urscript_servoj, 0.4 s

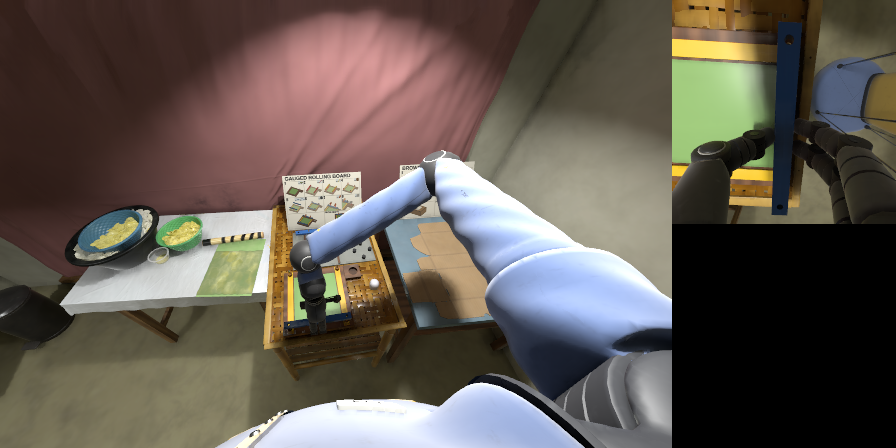R joints 78 18 -117 120 -69 -25 11, 470 1 87, 0 0 -100, -100 1 0, 19, tips 0 -21 176, 15 20 178, -15 20 178. Torso joints 872. Base. Camera 137 -17 935, 69 -11 -72, -15 -99 0
servoj([1.3679, 0.3088, -2.0392, 2.0904, -1.1980, -0.4333, 0.1893])
rq_move(224)
set_thumb([0.000, -0.021, 0.176])
set_index([0.015, 0.020, 0.178])
set_middle([-0.015, 0.020, 0.178])
set_torso([0.872])
set_base([0.000, 0.000, 0.0000])

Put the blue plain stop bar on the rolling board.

servoj([1.3422, 0.2982, -2.0631, 2.0532, -1.1739, -0.4593, 0.1634])
rq_move(248)
set_thumb([0.000, -0.009, 0.172])
set_index([0.015, 0.009, 0.175])
set_middle([-0.015, 0.009, 0.175])
set_base([0.000, 0.000, -0.0003])
